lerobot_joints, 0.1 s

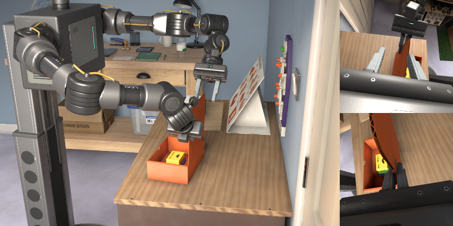R joints 77 40 -90 81 -48 29 48, 586 -166 172, -1 74 -67, 100 -2 -4, 6. L joints 89 0 -77 51 -67 19 53, 626 -110 300, -5 -68 -73, -100 4 3, 50. Torso joints 821. Base. Camera 902 -1485 785, -26 90 -36, 96 27 -2
{"right_j1.pos": 77.5, "right_j2.pos": 40.5, "right_j3.pos": -90.1, "right_j4.pos": 81.1, "right_j5.pos": -48.0, "right_j6.pos": 28.5, "right_j7.pos": 48.0, "right_grip.pos": 5, "left_j1.pos": 88.5, "left_j2.pos": -0.3, "left_j3.pos": -76.6, "left_j4.pos": 50.8, "left_j5.pos": -67.2, "left_j6.pos": 19.5, "left_j7.pos": 53.4, "left_grip.pos": 46, "t1.pos": 821.1, "forward.pos": 0.0, "left.pos": 0.0, "turn_left.pos": 0.0}

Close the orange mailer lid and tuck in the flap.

{"right_j1.pos": 77.5, "right_j2.pos": 40.5, "right_j3.pos": -90.0, "right_j4.pos": 81.3, "right_j5.pos": -48.0, "right_j6.pos": 28.2, "right_j7.pos": 48.3, "right_grip.pos": 0, "left_j1.pos": 88.5, "left_j2.pos": -5.8, "left_j3.pos": -80.0, "left_j4.pos": 39.8, "left_j5.pos": -63.9, "left_j6.pos": 24.1, "left_j7.pos": 48.8, "left_grip.pos": 46, "t1.pos": 821.1, "forward.pos": 0.0, "left.pos": 0.0, "turn_left.pos": 0.0}
